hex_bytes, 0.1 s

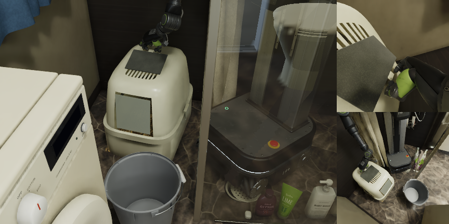R -81 782 1386, 9 95 29, -94 -2 35, 18, tips 19 27 97, 20 73 98, 6 50 67, -12 47 60, -26 44 55. Camera 1241, 0 64 77, 100 0 0

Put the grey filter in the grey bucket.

80580B7FC7E880E808C7E80080080080080080080080080080080080080080E811
